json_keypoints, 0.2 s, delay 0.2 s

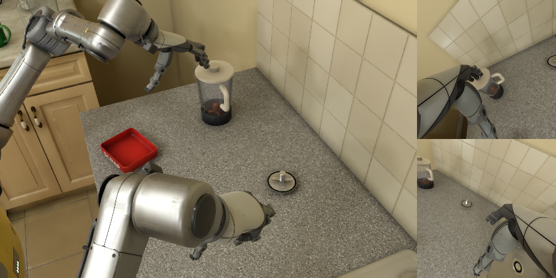R 543 -368 196, -7 23 -97, 99 9 -5, 104, tips 9 -10 133, 26 112 135, 7 113 135, -11 44 72. L 632 89 207, 0 3 -100, -97 -26 -1, 104, tips 6 31 122, 25 -132 121, 7 -133 122, -11 -134 118. Base. Camera 380 -735 768, 27 70 -67, 91 -40 -5
{"right": {"points": [550.7, -396.0, 312.7, 481.2, -373.5, 199.2, 604.2, -362.4, 193.4], "thumb": [8.7, -10.1, 133.0], "index": [25.9, 112.2, 134.9], "middle": [6.5, 112.7, 135.3], "ring": [-10.8, 43.8, 71.6]}, "left": {"points": [632.1, 86.3, 326.9, 572.2, 73.2, 206.6, 691.6, 105.5, 207.3], "thumb": [6.4, 30.9, 122.2], "index": [24.7, -132.5, 121.3], "middle": [6.6, -132.9, 121.8], "ring": [-11.4, -133.7, 118.0]}, "base": [0.0, 0.0, 0.000]}

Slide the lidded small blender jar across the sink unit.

{"right": {"points": [596.9, -343.3, 236.1, 514.4, -291.3, 142.8, 634.4, -262.3, 134.9], "thumb": [8.8, -9.9, 133.1], "ring": [-10.8, 43.9, 71.5]}, "left": {"points": [726.0, 121.2, 321.8, 676.4, 87.3, 200.9, 774.8, 162.2, 202.8], "thumb": [6.1, 23.6, 126.5], "index": [24.6, -127.6, 123.5], "middle": [6.6, -129.8, 123.2], "ring": [-11.4, -131.9, 119.6]}, "base": [-0.1, 0.1, 0.000]}
